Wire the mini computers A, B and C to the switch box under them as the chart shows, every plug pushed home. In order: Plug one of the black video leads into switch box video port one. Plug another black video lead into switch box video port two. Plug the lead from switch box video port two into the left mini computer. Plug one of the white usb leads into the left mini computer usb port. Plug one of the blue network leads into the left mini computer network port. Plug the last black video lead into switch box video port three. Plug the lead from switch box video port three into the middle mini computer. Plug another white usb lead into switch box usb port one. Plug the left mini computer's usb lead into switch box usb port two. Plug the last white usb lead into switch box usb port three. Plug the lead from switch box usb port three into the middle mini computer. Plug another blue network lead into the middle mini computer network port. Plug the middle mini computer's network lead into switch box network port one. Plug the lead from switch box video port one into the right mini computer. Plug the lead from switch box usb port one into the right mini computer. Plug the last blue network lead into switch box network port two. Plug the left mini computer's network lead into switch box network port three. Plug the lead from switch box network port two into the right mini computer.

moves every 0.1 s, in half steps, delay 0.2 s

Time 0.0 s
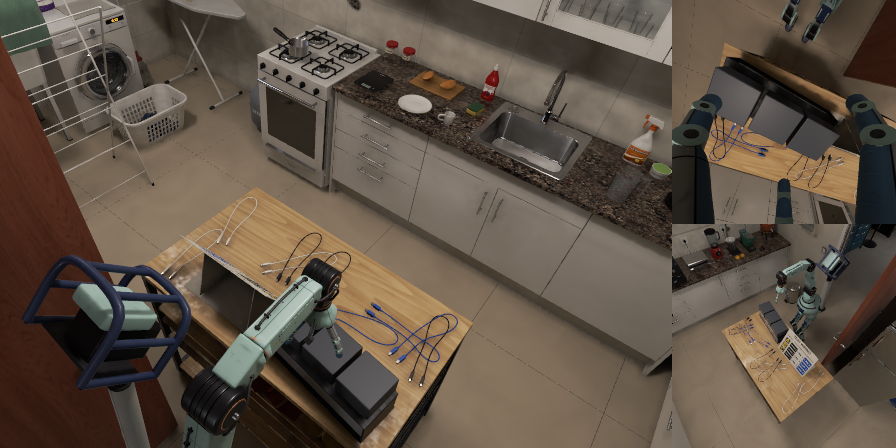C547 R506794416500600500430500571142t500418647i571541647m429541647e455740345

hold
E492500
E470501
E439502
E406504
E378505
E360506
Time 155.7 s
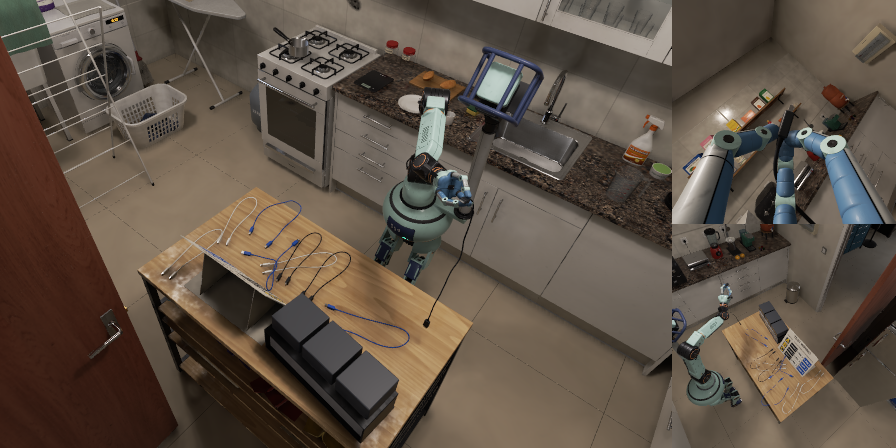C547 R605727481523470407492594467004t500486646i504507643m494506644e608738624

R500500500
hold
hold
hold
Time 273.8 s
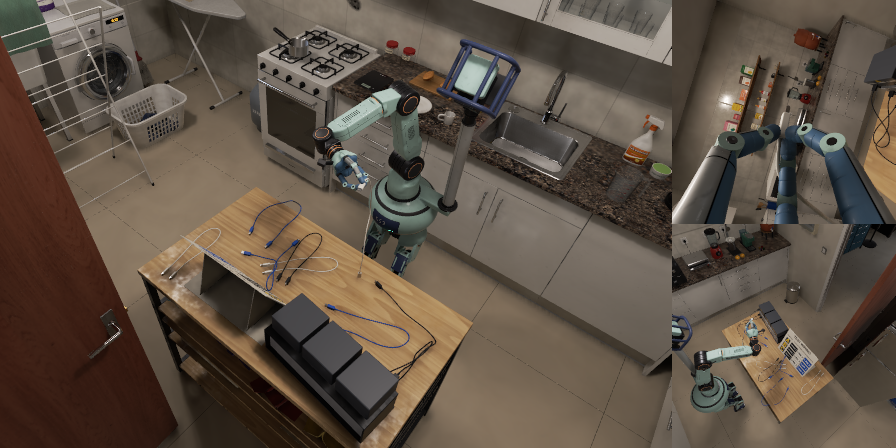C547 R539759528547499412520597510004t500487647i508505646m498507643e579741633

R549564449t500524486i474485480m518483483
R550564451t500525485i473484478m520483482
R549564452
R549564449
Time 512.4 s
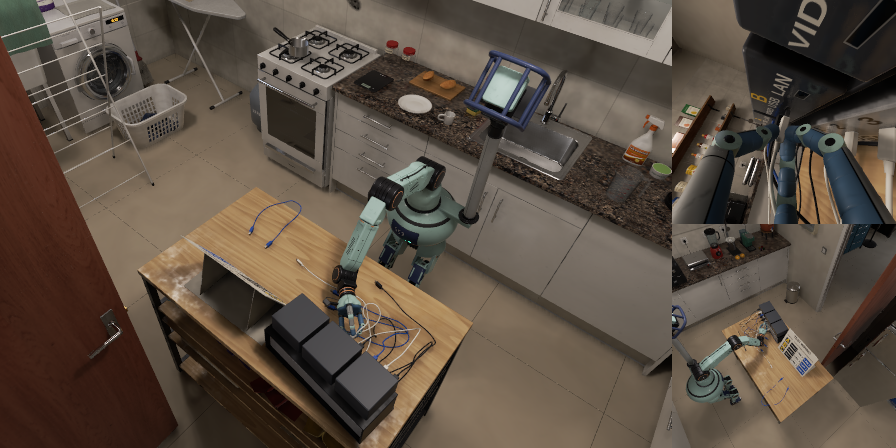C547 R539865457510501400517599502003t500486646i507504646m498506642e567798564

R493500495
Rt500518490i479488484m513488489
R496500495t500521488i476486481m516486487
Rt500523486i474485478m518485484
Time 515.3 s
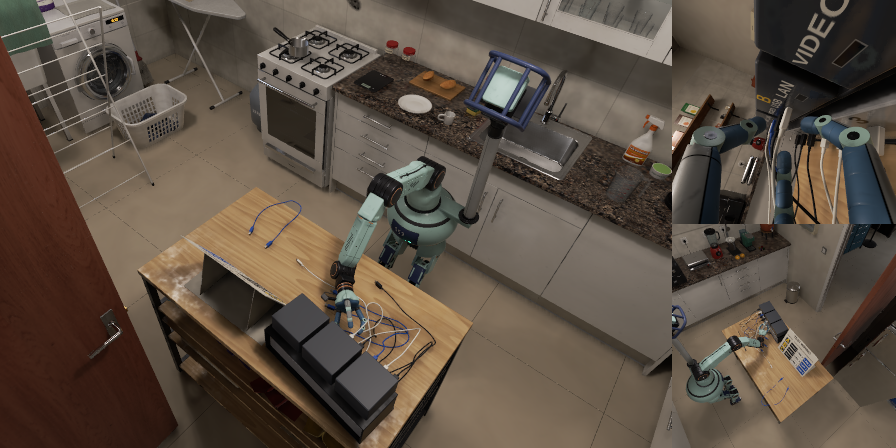C547 R537864462510502400513599503045t500469647i526515647m474515646e565795567

R499490533515494532500
R498488528515492532500
R498488523515492532500
R498488520515494532500
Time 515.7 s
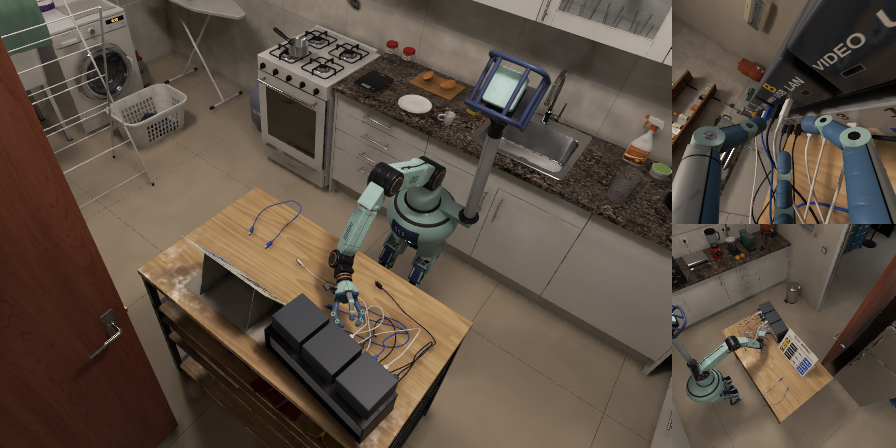C547 R537863470512514402491599513045t500469647i527515647m474515646e566786572

R500488516516494531500
R501486510516494531500
R501486507515494532500
R502484506515494532500
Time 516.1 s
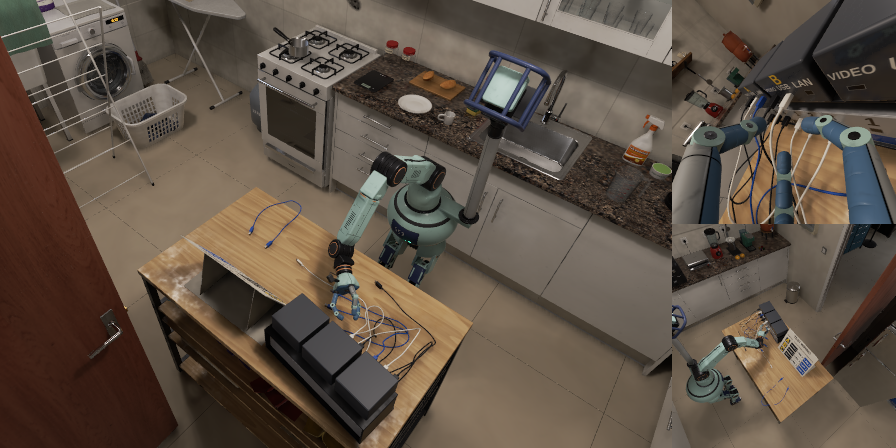C547 R537861474512527405467592522045t500469647i527515647m474515646e568778577

R504482502515494532500
R504482499515494532500
R505482496515494532500
R503482495515494532500
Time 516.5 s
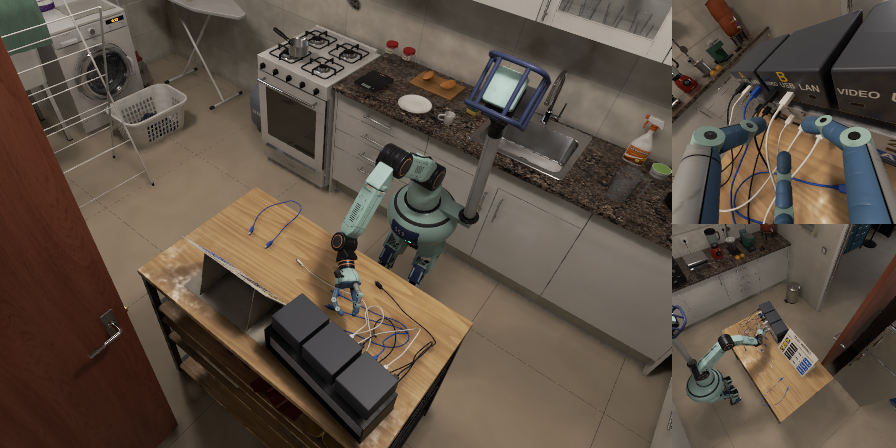C547 R537858476508540409445578529045t500469647i527515647m474515646e573771579

R505482493516494531500
R505482490516496531500
R506482489513496531500
R506484489513494531500
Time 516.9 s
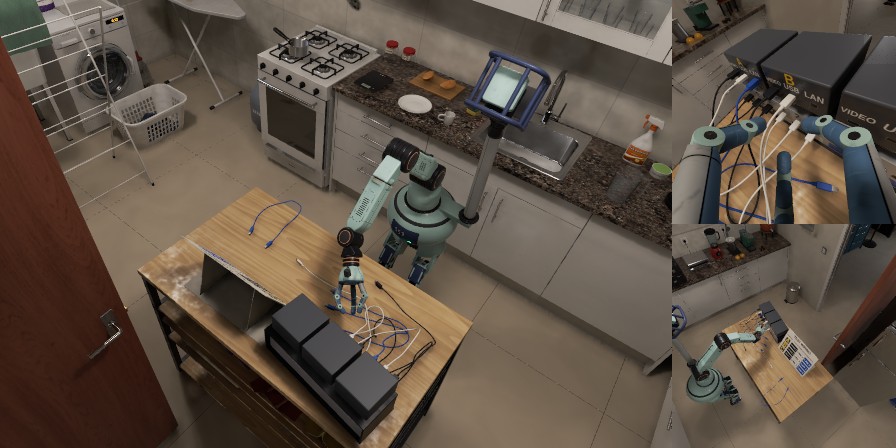C547 R537854475502551414426559533045t500469647i527515647m474515646e578766581

R505484490513494528500
R505486493511496522500
R503492497506498513500
hold
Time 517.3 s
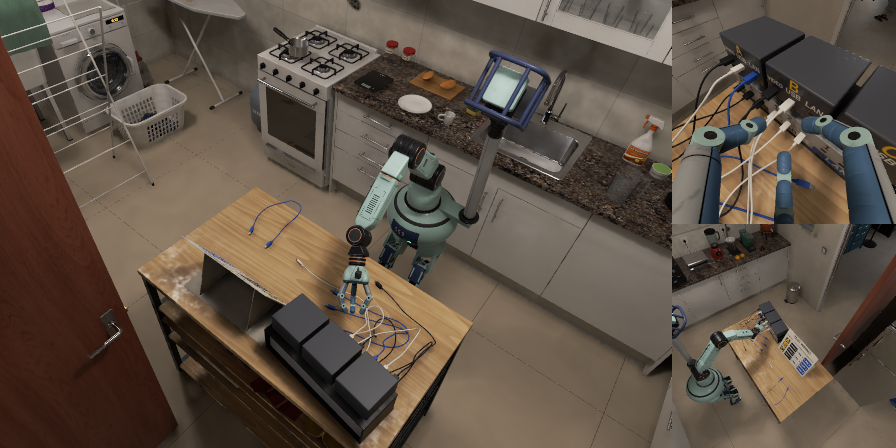C547 R538851473493559420414537535045t500469647i527515647m474515646e583762582

hold
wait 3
R500502500
hold
hold
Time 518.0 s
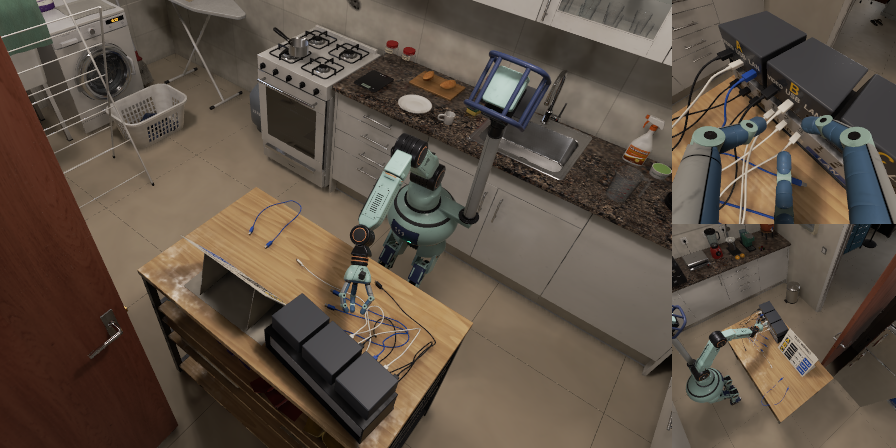C547 R539850473490561421412531535045t500469647i527515647m474515646e584762582

hold
R499500514503506497500
R496502530505514496500
R496506532506522495500
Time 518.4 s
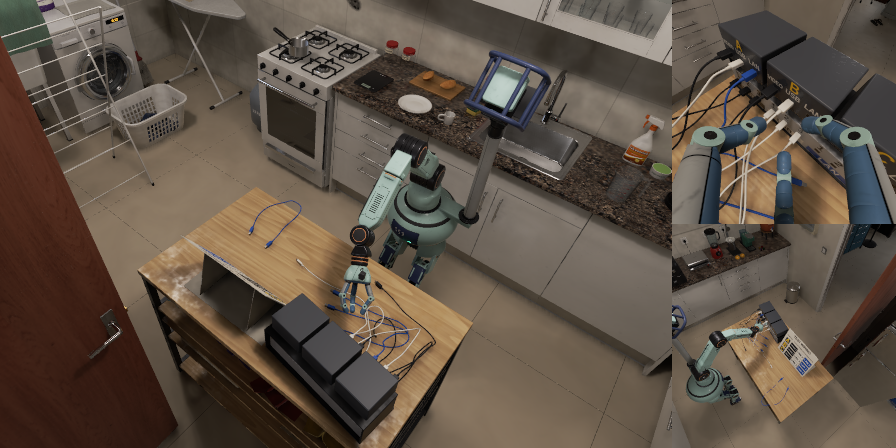C547 R539850473490561421412531535045t500469647i527515647m474515646e584762582

R498512528508530491500
R498514523508534491500
R497514518508534493500
R499516517508534493500
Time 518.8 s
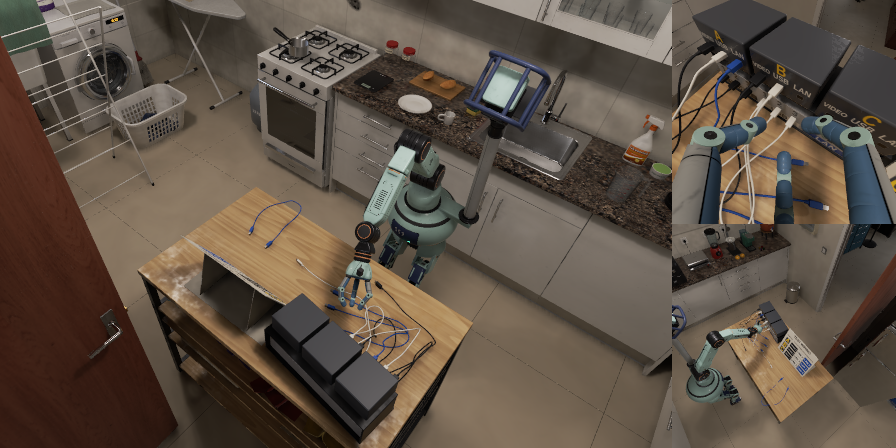C547 R537852480479565427422534552045t500469647i527516647m474515646e587758584

R500518516508534493500
R500518516506534495500
R500518513505534496500
R500520513502536499500
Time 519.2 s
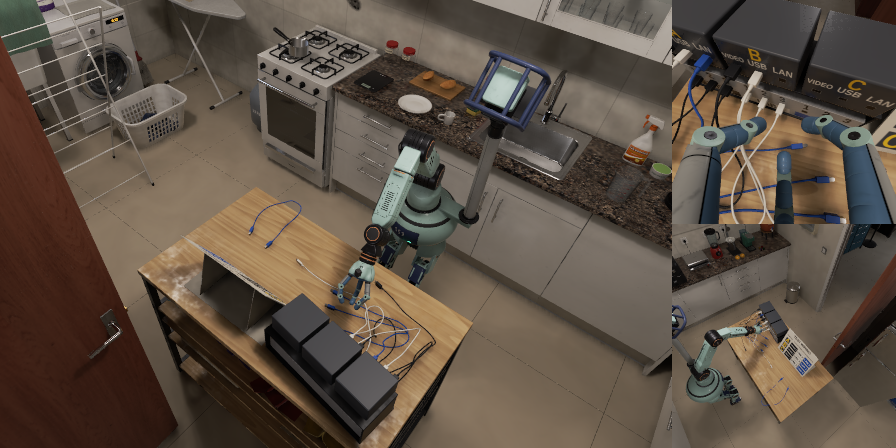C547 R537855484465570438439534572045t500469647i527516647m474515646e590757584

R500520513500536500500
R500518513500536500500
R501520510502536499500
R499522508503536500500
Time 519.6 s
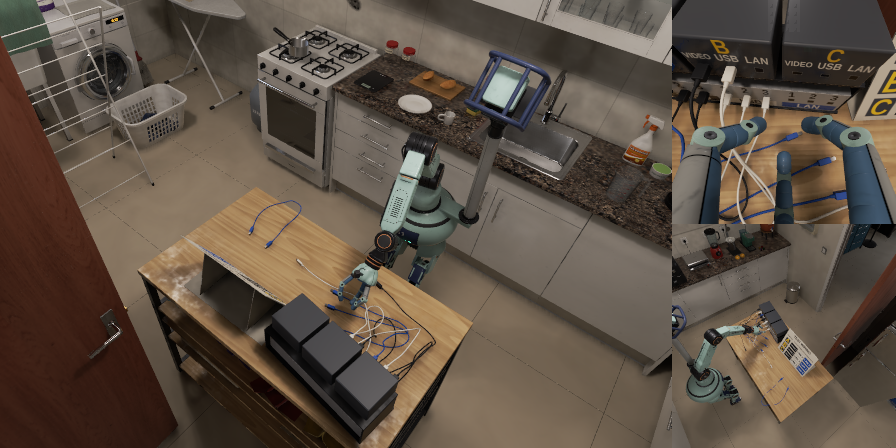C547 R536859487451571450461534586045t500469647i527516647m474515646e593758581

R499522508503536500500
R499520508503534500500
R499520508504534499500
R501522507505534496500
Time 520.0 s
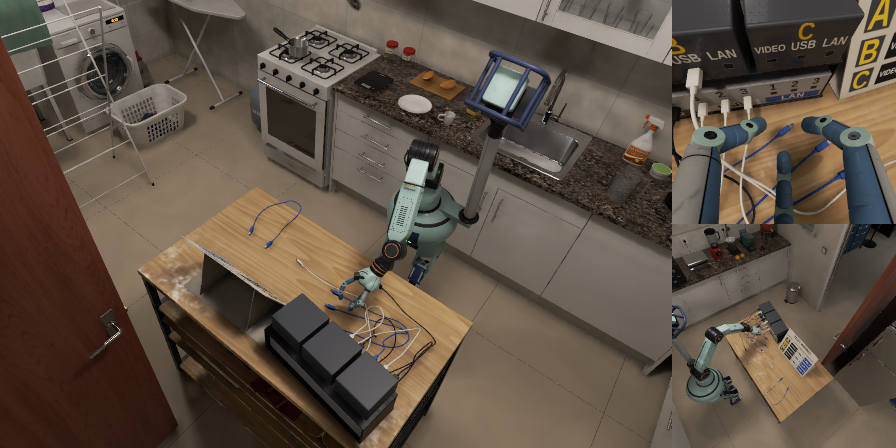C547 R536864490440572465485532593045t500469647i527516647m474515646e595762575

R500524506505536496500
R501524504505534496500
R501526504503534495500
R501526504505532493500
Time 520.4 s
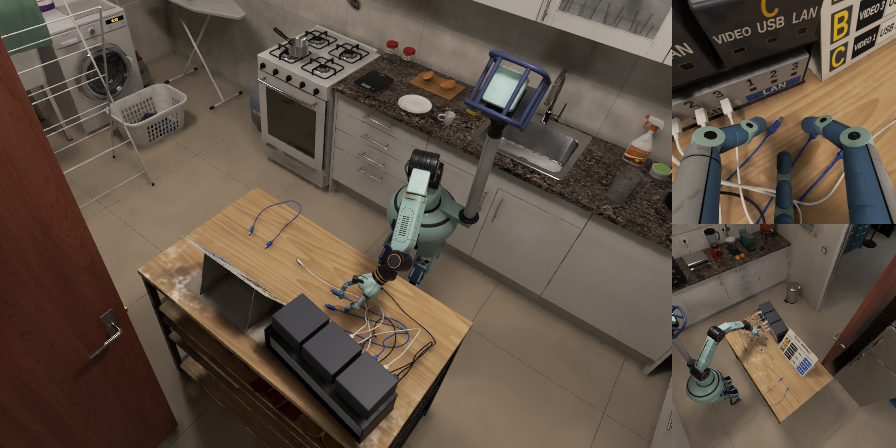C547 R536868492435574484511529595045t500469647i527516647m474515646e596767569

R501528502505528493500
R505530496505518496500
R506530495505510496500
R506518498
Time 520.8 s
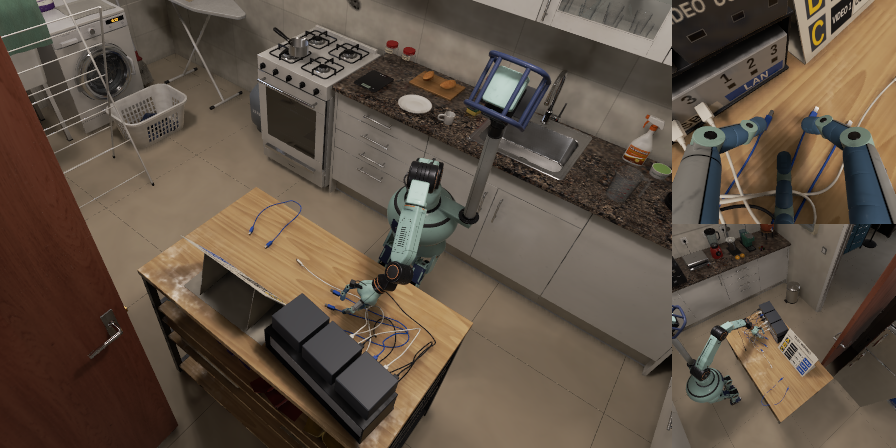C547 R536874493437577501533525591045t500469647i527516647m474515646e595775562

hold
hold
hold
hold
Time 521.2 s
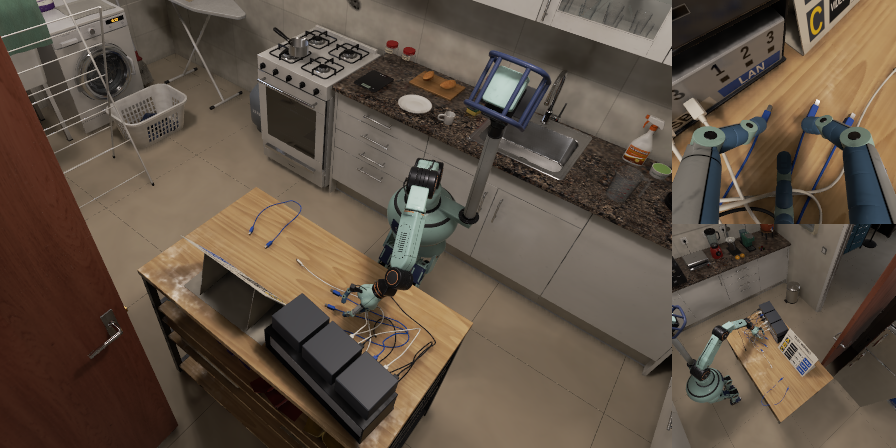C547 R537878493438578504535523590045t500469647i527516647m474515646e595779560

hold
R476518478503508500500t500505500i495497500m503498501
R456538461503514500500
R457564463503512500500t500505500m504498500
R472572474503508500500t500501499i498499499m502499499
R485564486t500507498i491495497m509495497
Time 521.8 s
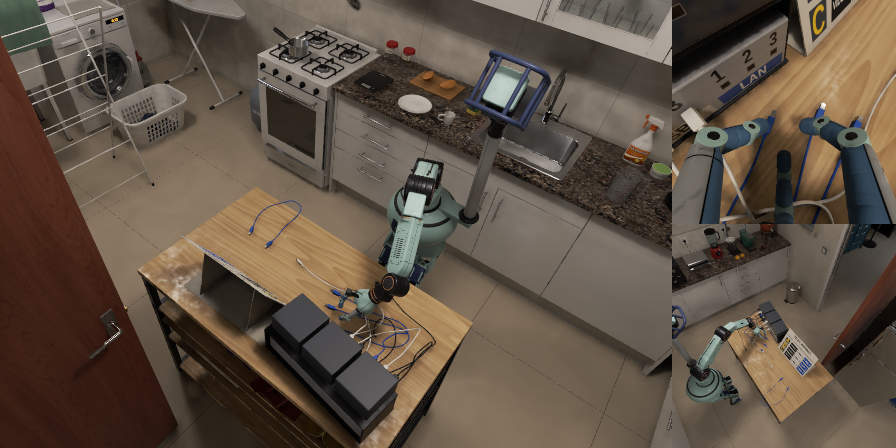C547 R533882489438578509540522589039t500473647i523514647m476514647e593788555

R495546494t500502500i498499500m503498500
R499524498498500501500t500506498i493496497m507496497
R500510500t500512495i486492493m514492493
R498506501t500498501i503501501m495502502
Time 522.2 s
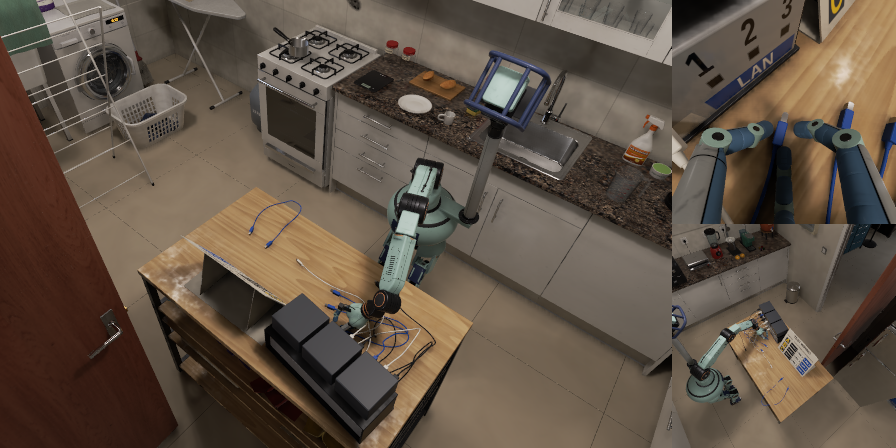C547 R529895485439578512544521588026t500478646i517510645m482511645e590803550

Rt500494503m490505505
Rt500491504m486507506
R500504500m487507505
R502508499t500499500m487507504
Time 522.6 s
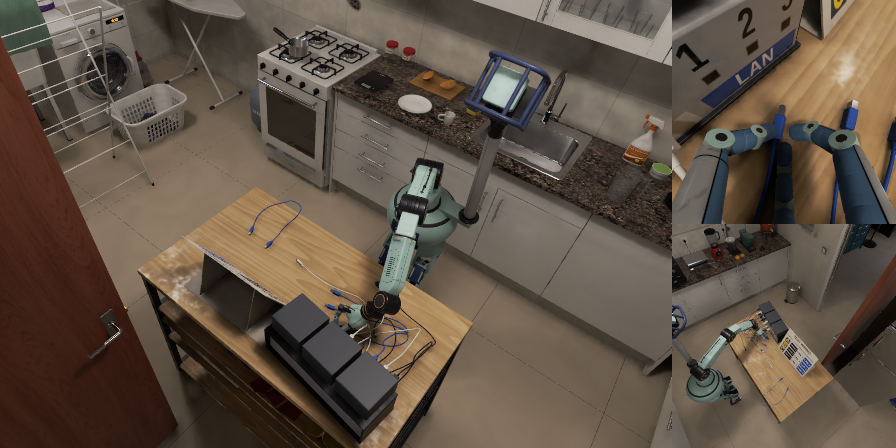C547 R529896485439578512544521587016t500482644i513508644m488507643e590803550

R503512500m487507504
Rt500501500m485507505
Rm484508505
Rm482509505
Rm481510505
Rt500506499i497498500m497501503
R500512500t500506500m500500502
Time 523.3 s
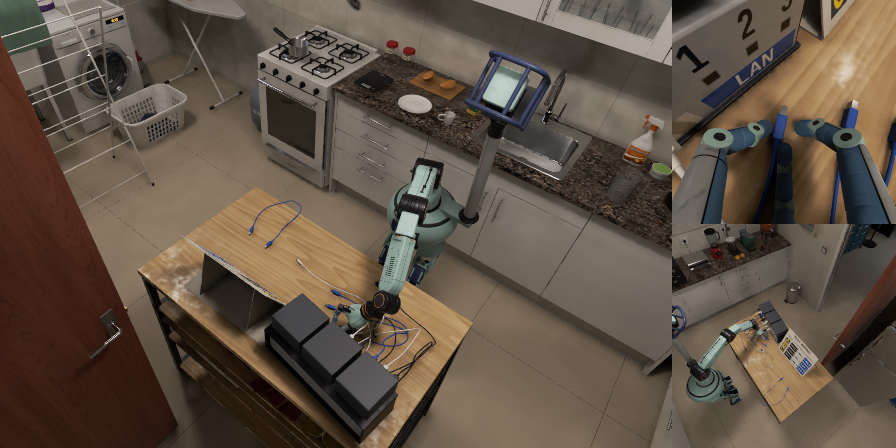C547 R529896485439578512544521587026t500477647i520511646m486508645e590803550

R500514500t500505500i496498501m500499502
R498514501t500499500i496498500m501499501
R496514501i496498500m501498501
R496514501i495498500m501498502
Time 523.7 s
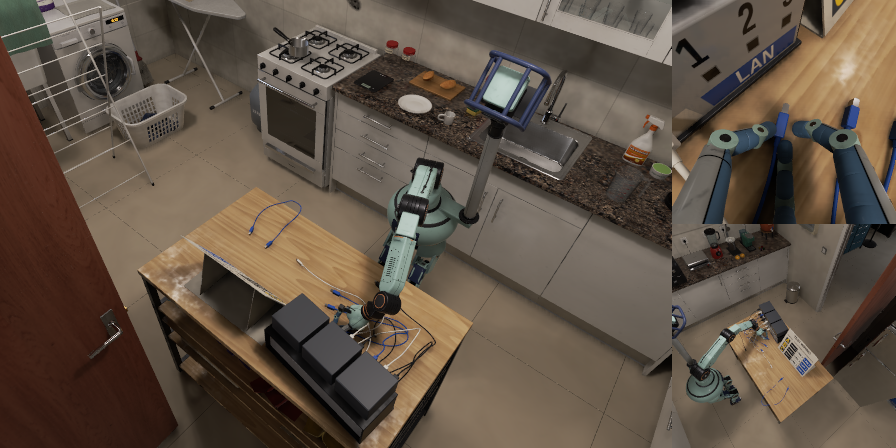C547 R529896485439578512544521587017t500481647i517509647m491507645e590803549

R496512501i496498500m499499502
Ri496498500m499498502
Ri495497500m495501502
hold
